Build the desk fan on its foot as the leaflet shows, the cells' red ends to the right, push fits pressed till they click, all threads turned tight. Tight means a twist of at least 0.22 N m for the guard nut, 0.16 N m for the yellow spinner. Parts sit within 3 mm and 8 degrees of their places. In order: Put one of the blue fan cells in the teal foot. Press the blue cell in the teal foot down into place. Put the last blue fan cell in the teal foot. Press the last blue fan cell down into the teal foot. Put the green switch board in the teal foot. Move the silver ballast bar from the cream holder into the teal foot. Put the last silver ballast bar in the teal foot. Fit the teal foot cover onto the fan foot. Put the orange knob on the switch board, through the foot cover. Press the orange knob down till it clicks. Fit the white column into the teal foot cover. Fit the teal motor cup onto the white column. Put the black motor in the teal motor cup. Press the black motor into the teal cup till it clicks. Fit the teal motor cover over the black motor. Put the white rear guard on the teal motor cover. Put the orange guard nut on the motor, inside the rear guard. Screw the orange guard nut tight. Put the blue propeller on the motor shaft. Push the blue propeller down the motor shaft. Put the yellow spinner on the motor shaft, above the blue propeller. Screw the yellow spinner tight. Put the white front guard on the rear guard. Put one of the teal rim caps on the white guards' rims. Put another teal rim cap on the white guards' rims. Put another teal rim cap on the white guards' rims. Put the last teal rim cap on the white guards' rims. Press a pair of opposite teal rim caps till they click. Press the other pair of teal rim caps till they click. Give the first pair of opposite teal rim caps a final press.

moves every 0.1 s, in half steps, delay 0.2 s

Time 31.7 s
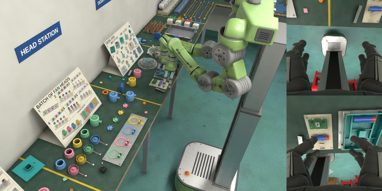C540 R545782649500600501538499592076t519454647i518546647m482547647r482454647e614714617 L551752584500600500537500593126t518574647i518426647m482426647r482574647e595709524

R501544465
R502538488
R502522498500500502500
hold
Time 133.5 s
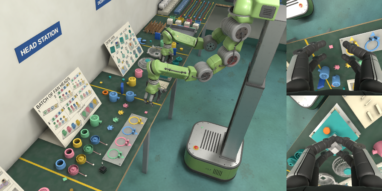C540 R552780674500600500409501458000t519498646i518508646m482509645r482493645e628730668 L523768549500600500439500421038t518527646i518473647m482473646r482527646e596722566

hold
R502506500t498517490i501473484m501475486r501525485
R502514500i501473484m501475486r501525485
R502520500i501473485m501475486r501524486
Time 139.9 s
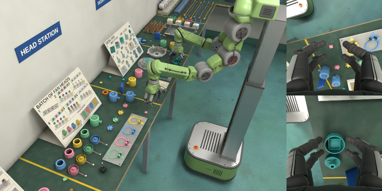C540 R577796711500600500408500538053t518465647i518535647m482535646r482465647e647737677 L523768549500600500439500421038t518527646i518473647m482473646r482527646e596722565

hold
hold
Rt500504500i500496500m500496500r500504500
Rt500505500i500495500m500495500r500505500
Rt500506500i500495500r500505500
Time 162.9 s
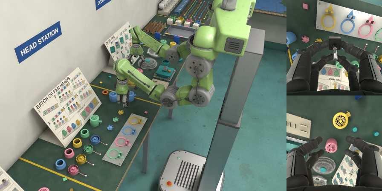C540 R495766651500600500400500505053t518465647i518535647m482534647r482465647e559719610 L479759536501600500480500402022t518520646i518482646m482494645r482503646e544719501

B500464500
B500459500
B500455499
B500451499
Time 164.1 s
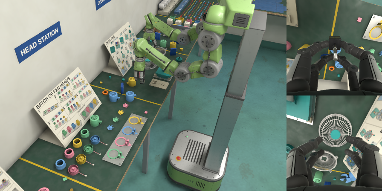C540 R520767711500600500400500506053t518465647i518535647m482534647r482465647e583719667 L503759597500600500479500402022t518520646i518482646m482494645r482503646e567719558

B500438499
B500439499
B500441500
B500445500
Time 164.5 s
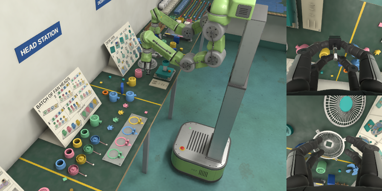C540 R531767738500600500400500506053t518465647i518535647m482534647r482465647e594719693 L514759623500600500479500402022t518520646i518482646m482494645r482503646e578719584

B500448499
B500452499
B500456499
B500461499
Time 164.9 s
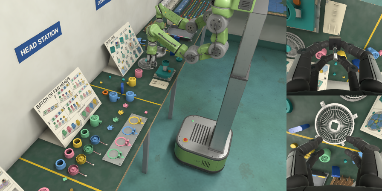C540 R541767760500600500400500507053t518465647i518535647m482534647r482465647e603719716 L524759645500600500479500402022t518520646i518482646m482494645r482503646e587719607

B500466500
B500472500
B500477500
B500483500
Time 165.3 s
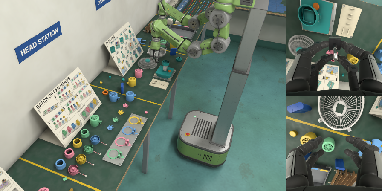C540 R548767776500600500400500507053t518465647i518535647m482534647r482465647e610719732 L530759661500600500479500402022t518520646i518482646m482494645r482503646e594719624

B500489500
hold
hold
hold
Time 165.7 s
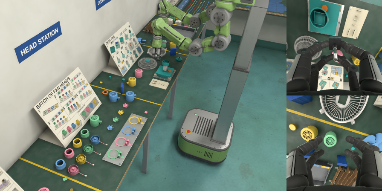C540 R550767782500600500400500507053t518465647i518535647m482534647r482465647e613719739 L532759667500600500479500402022t518520646i518482646m482494645r482503646e597719631

hold
hold
hold
L513494509500502500500
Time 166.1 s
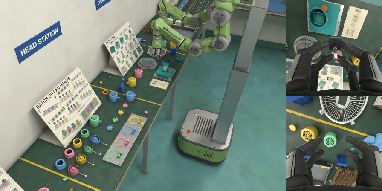C540 R550767781500600500400500507053t518465647i518535647m482534647r482465647e614719740 L532759666501600500479500402022t518520646i518482646m482494645r482503646e597719631

L524492515500506500500
Re497498504 L538496524500512500500e520492502
L550502535500516500500e524494501
L550510535500516500500
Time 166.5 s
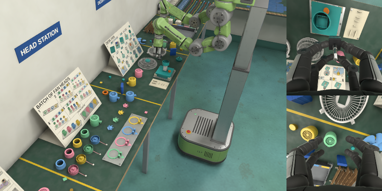C540 R550767781500600500400500507053t518465647i518535647m482534647r482465647e614719740 L535758668500600500477500403022t518520646i518482646m482494645r482503646e598719631

L541516529500514500500
L524522515500510498500
L509524504502506498500
L500516500
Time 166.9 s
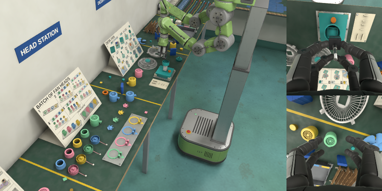C540 R550767781500600500400500507053t518465647i518535647m482534647r482465647e614719740 L545761676500600499465499406022t518520646i518482646m482494645r482503646e604719631

hold
L503498496
hold
L504500499
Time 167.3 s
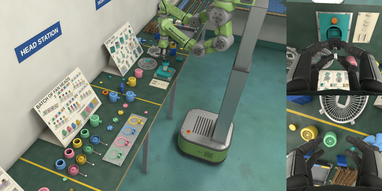C540 R550767781500600500400500507053t518465647i518535647m482534647r482465647e614719740 L545764676501600500463500407022t518520646i518482646m482494645r482503646e605721631

L511512498498500502500
L519524496497502504500
L517522495
L507516497
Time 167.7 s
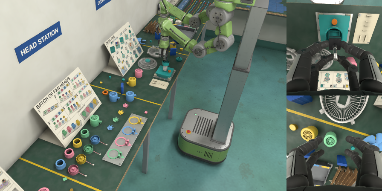C540 R550767781500600500400500507053t518465647i518535647m482534647r482465647e614719740 L547766676500600499463499407022t518520646i518482646m482494645r482503646e605722631

L502514498
L500512498
L500506498
L502502498
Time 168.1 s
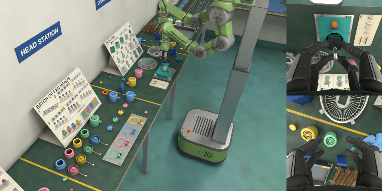C540 R550767781500600500400500507053t518465647i518535647m482534647r482465647e614719740 L548770676499600499462499407022t518520646i518482646m482494645r482503646e608724629

hold
hold
hold
hold
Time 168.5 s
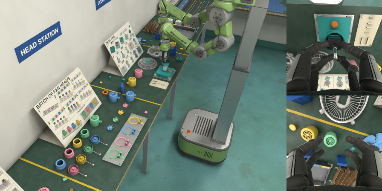C540 R550767781500600500400500507053t518465647i518535647m482534647r482465647e614719740 L548771676499600499462499407022t518520646i518482646m482494645r482503646e608725629

L503498496
L501500494
hold
hold
hold
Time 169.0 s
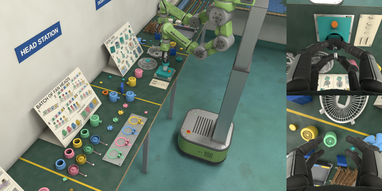C540 R550767781500600500400500507053t518465647i518535647m482534647r482465647e614719740 L548771676499600499462499407022t518519646i518482646m482494645r482503646e608725629

L503502496
L503506496t500483493i500524490m500522487r500477486
Lt500494498i500509497m500508496r500492496
L501502496t500501500i500499500m500499500r500501500
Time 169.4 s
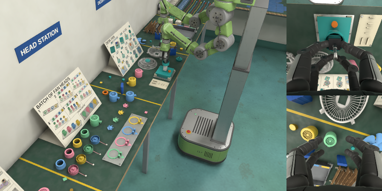C540 R550767781500600500400500507053t518465647i518535647m482534647r482465647e614719740 L548771676499600499462499407022t518519646i518482646m482494645r482504646e608725629

Lm500499500r500501500
Lt500502500i500499500m500499500r500501500
Lt500503500i500499500m500499500r500502500
Lt500506500i500496500m500493500r500507500
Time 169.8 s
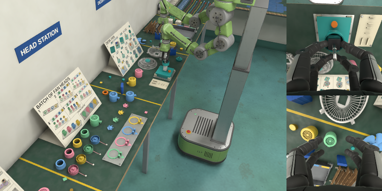C540 R550767781500600500400500507053t518465647i518535647m482534647r482465647e614719740 L548772676499600499462499407026t518521646i518479647m482491646r482506646e608725629

Lt500509500i500494499m500486500r500514500
Lt500508501i500493500m500486501r500516501
Lt500502500r500513500
L502496498t500498500i500494501r500507500
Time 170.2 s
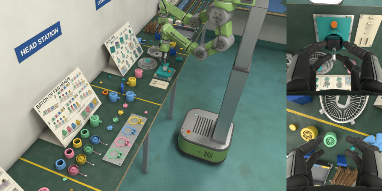C540 R550767781500600500400500507053t518465647i518535647m482534647r482465647e614719740 L548772675499600499462499407037t518528646i518476646m482483646r482514646e608725629

L502482498t500495500i500494501m500498500
L504468499502500498500t500495501
L502476498i500502500
L502490498i500505500
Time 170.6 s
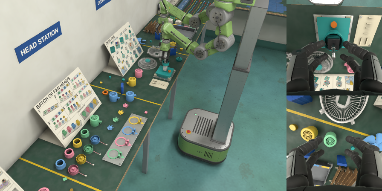C540 R550767781500600500400500507053t518465647i518535647m482534647r482465647e614719740 L548769675499600499462499407040t518527646i518470647m482476647r482524646e608724629

L502498498i500506500
hold
hold
hold
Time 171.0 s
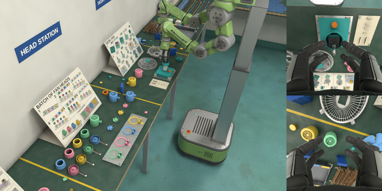C540 R550767781500600500400500507053t518465647i518535647m482534647r482465647e614719740 L549767675500600500462500407034t518524647i518474647m482476647r482524646e608723629

Lt500493500i500505500m500506500r500495500
Lt500488500i500510500m500511500r500489500
Lt500494499i500506500m500506500r500494500
Lt500489495i500517494m500516494r500484494
Lt500497500i500502500m500502500r500498500
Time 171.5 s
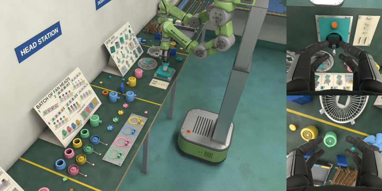C540 R550767781500600500400500507053t518465647i518535647m482534647r482465647e614719740 L549767675500600500462500407019t518516647i518481647m482482647r482518647e608723629

Lt500499500i500502500m500502500r500498500
Lt500489495i500516493m500516493r500484493
Lt500478488i500532482m500532482r500468482
Lt500479488i500530482m500530482r500471482
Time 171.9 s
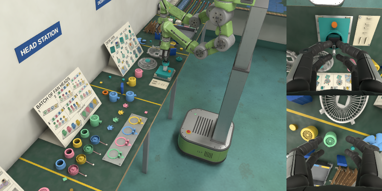C540 R550767781500600500400500507053t518465647i518535647m482534647r482465647e614719740 L549767675500600500462500407008t518512646i518487645m482488646r482512645e608723629

Lt500487494i500519490m500521489r500479489
L500502498t500493497i500511495m500513494r500488494
L500508498t500506503i500494504m500495503r500505503
L500514498t500502502i500499502m500500501r500500501
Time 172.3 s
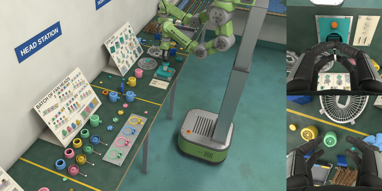C540 R550767781500600500400500507053t518465647i518535647m482534647r482465647e614719740 L549767675500600500462500407000t518506643i518496642m482495643r482505643e608723629

L500522498t500500501i500501500m500502499r500498500
L500528498m500504499
L498536498t500501500i500501500m500502499r500498499
L496540499t500502502i500501501m500501500r500499500
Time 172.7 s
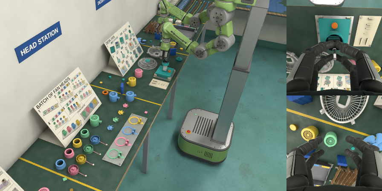C540 R551766781500600500400500507053t518465647i518535647m482534647r482465647e613718740 L549769675500600500462500407000t519507644i518493644m482493644r482507644e608724629

Lt500502502i500501501m500502500
L496530497t500500502m500501500
L496518497t500500501i500500501m500501500r500499500
L496504497i500499501m500499500r500501500
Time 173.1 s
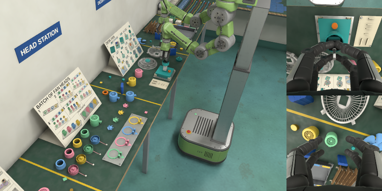C540 R551766781500600500400500507053t518465647i518535647m482534647r482465647e613718740 L549769675500600500462500407000t519507642i518494643m482493645r482507645e607724630

L496490497t500502500i500498500m500498499
L498484498t500503500i500497500m500497499r500503499
L500486498t500504500i500497500m500497500r500503500
Lt500504500i500497500m500496500r500504500
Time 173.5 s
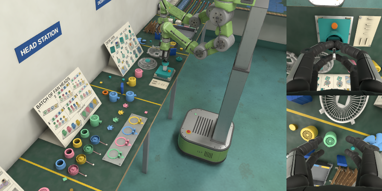C540 R550767782500600500400500507053t518465647i518535647m482534647r482465647e613719740 L548768676501600499462500407001t519508643i518491644m482492645r482508645e607724629

Lt500503500i500498499
Lt500501500m500498500
R508500489500498500500 L500488498i500499500m500497500r500503500
R518504473500496500500 L500468498t500502502i500497502m500495501r500505501
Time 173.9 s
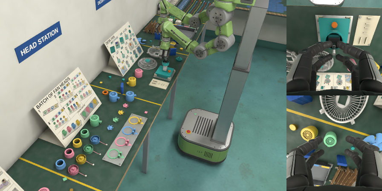C540 R550767781500600500400500507053t518465647i518535647m482534647r482465647e613719740 L549767675500600500462500407009t519513643i518488643m482488644r482512645e608723629

R532512453500492500500 L500444498t500504503i500496503m500494502r500505502
R546518434500488500500 L498424498t500505503i500495503r500504502
R555522421500484500500 L478426489500504500500t500509501i500491501m500491501r500508501
R558524416500482500500 L442450476500508500500t500511500i500489500m500489500r500511500
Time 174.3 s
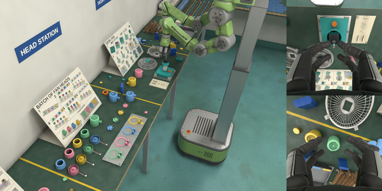C540 R555769774500600500400500502053t518465647i518535647m482534647r482465647e618723736 L548758675500600500462500407015t519516645i518484645m482483646r482517646e607720630

R558522414500480498500e532524472 L415474465500510500500t500509500i500491500m500491500e451444511
R557520411498478498500 L409486455500512500500
R559516410500476500500 L415492444500512502500
R561512410500476500500 L430494431500514502500
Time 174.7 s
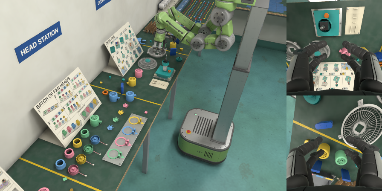C540 R566773758500600500400500490053t518465647i518535647m482534647r482465647e631732724 L537749671500600500458500409035t519526646i518475646m482474646r482526647e599709632

R563512411498478500500 L446496416500514502500i500499500
R562516413498480500500 L462498407500516502500
R551530427498482498500 L473500403500516502500
R535552448498486498500 L481506400500516502500
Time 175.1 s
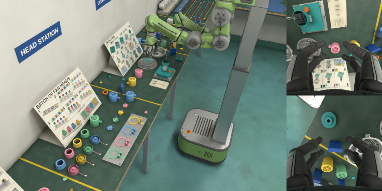C540 R580776736499600500404499471053t518465647i518535647m482534647r482465647e648738713 L520748654501600500447500415039t519527646i518473646m482472646r482528646e591705630

R520558469498490500500 L483512401498516502500
R509550487 L483514403498514502500
R502534498500498500500 L482522405500514500500
L484536409500512500500e491506474
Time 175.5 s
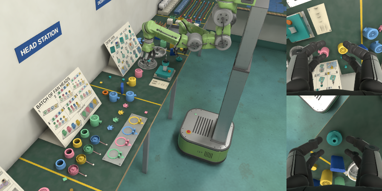C540 R587787726500600500408500462053t518465647i518535647m482534647r482465647e660739709 L515749632500600500437500422039t519528646i518472646m482472646r482528646e590704623

L487548424498510502500
L490554447498510502500
L496554471498508502500
R502500500 L498546487500504502500
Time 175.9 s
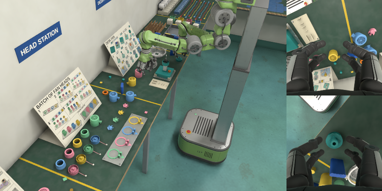C540 R587790726500600500408500461053t518465647i518535647m482534647r482465647e661739709 L511758613500600500430500428039t519528646i518472646m482472646r482528646e588706617

L501532496500502502500
L502512500
hold
hold
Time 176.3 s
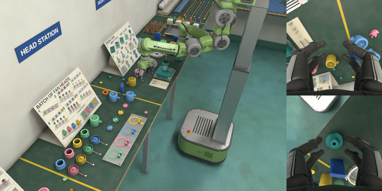C540 R587790726500600500408500461053t518465647i518535647m482534647r482465647e661739709 L510767610500600500428500431039t519528646i518472646m482472646r482528646e587710615

hold
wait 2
L502498502
hold
hold
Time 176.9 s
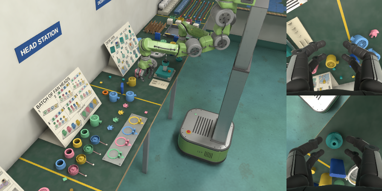C540 R587790726500600500408500461053t518465647i518535647m482534647r482465647e661739709 L510767611499600500428499431039t519528646i518472646m482472646r482528646e587710616

hold
R501522504e500514500 Le498508500
R500546508500500502500
R498548508
R499536504
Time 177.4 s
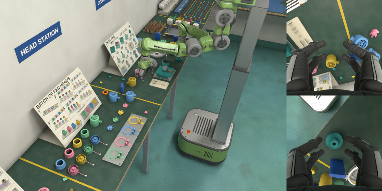C540 R587792726500600500408500461053t518465647i518535647m482534647r482465647e661740709 L510767611499600500428499431039t519528646i518472646m482472646r482528646e587711616

R502522500
hold
hold
Rt500503500i500497500m500497500r500503500
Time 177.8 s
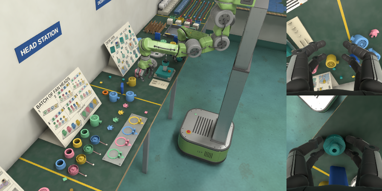C540 R586800727500600500408500461053t518465647i518535647m482534647r482465647e661741709 L510767611499600500428499431039t519528646i518472646m482472646r482528646e587711616

Rt500505500i500495500m500495500r500505500
Rt500505500i500495500r500505500
Rt500506500i500495500m500495500r500505500
Rt500506500i500494500m500495500r500506500
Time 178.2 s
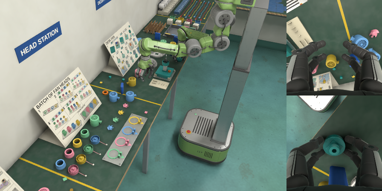C540 R586800727500600500408500461047t518469647i518532647m482532647r482468647e661741709 L510767611499600500428499431039t519528646i518472646m482472646r482528646e587711616

Rt500506500i500494500m500495500r500506500
Rt500500499i500498500m500500499r500506500
Rt500511496i500485495m500485495r500515495
Rt500522492i500469488m500469489r500529488
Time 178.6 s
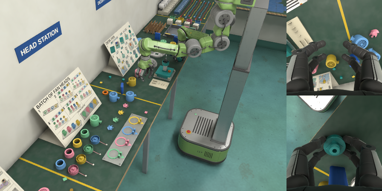C540 R586800727500600500408500461039t518473647i518528647m482529647r482473647e661741709 L510767611499600500428499431039t519528646i518472646m482472646r482528646e587711616

Rt500530488i500459480m500459481r500540480
Rt500528488r500538481
Rm500461482
hold
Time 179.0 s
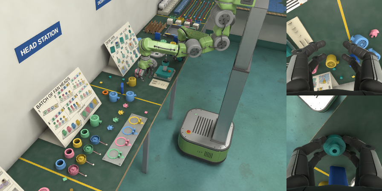C540 R586800727500600500408500461034t519476646i518526646m482526646r482475646e661741709 L510767611499600500428499431039t519528646i518472646m482472646r482528646e587711616

hold
R502478500
R502452500
R500428498
R496414497
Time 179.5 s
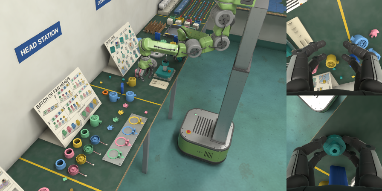C540 R586800727500600500408500461033t519476646i518526646m482526646r482476646e661741709 L510767611499600500428499431039t519528646i518472646m482472646r482528646e587711616

R495424497
R495444495
R495452495498502498500
R493454494
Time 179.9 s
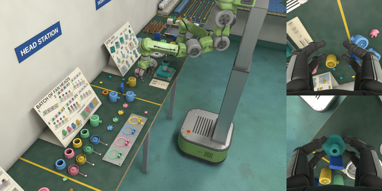C540 R586782727499600500408499461033t519476646i518526646m482526646r482476646e658741709 L510767611499600500428499431039t519528646i518472646m482472646r482528646e587711616

R487452493
R480444486
R477438481500502500500
R465436472
